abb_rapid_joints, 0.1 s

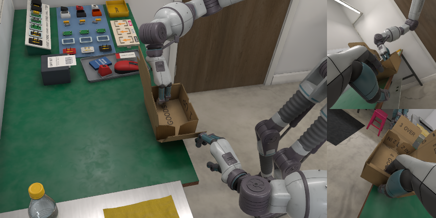R joints 65 38 -53 96 77 -76 -46, 656 -112 825, -1 -13 -99, 1 99 -13, 4, tips 22 59 152, 30 83 153, 6 84 152. L joints 30 53 -23 96 134 -57 -91, 592 246 851, 17 -65 -74, -18 72 -67, 55, tips 22 -20 153, 30 -95 154, 6 -96 155. Torso joints 491. Base. Camera 980 914 1731, -23 -70 -68, -96 26 6
T_ROB_R: MoveAbsJ [64.9,38.2,-53.0,96.3,77.2,-76.2,-46.2], vmax, fine, tool0;
T_ROB_R: g_MoveTo 3.8;
T_ROB_R: Set_thumb [21.7,59.3,151.8];
T_ROB_R: Set_index [29.7,83.1,153.1];
T_ROB_R: Set_middle [5.9,83.8,152.4];
T_ROB_L: MoveAbsJ [29.9,53.4,-23.0,95.7,134.2,-56.8,-91.4], vmax, fine, tool0;
T_ROB_L: g_MoveTo 55.2;
T_ROB_L: Set_thumb [21.7,-19.9,153.1];
T_ROB_L: Set_index [29.8,-95.3,154.2];
T_ROB_L: Set_middle [5.9,-95.6,154.5];
Set_torso [491.4];
Set_base [0.0,0.0,0.0];

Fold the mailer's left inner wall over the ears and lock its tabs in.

T_ROB_R: MoveAbsJ [64.7,38.1,-53.4,96.1,76.5,-76.1,-46.3], vmax, fine, tool0;
T_ROB_R: g_MoveTo 0.0;
T_ROB_R: Set_thumb [25.9,85.0,139.2];
T_ROB_R: Set_index [29.2,66.0,148.4];
T_ROB_R: Set_middle [5.6,74.8,149.3];
T_ROB_L: MoveAbsJ [37.8,54.9,-28.9,99.1,127.9,-56.1,-82.0], vmax, fine, tool0;
T_ROB_L: g_MoveTo 55.4;
T_ROB_L: Set_thumb [21.6,-19.4,153.2];
T_ROB_L: Set_index [29.4,-94.9,154.2];
T_ROB_L: Set_middle [5.9,-96.4,154.5];
